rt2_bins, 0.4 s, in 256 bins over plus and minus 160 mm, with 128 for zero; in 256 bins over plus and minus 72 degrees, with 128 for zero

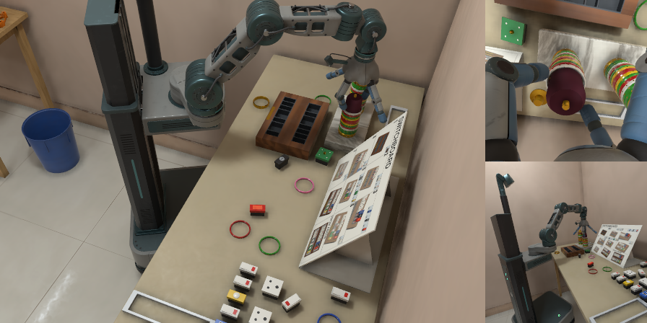R 562 -194 171, 0 0 -100, 90 44 0, 65, tips 0 -42 158, 123 0 140, 0 42 158, -122 0 140. Base. Camera 83 -1279 1134, 8 67 -74, 99 -12 0

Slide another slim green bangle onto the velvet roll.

0 113 109 178 128 128 115 152 128 128 128 128 128 128 128 128 128 128 128 127 128 128 128
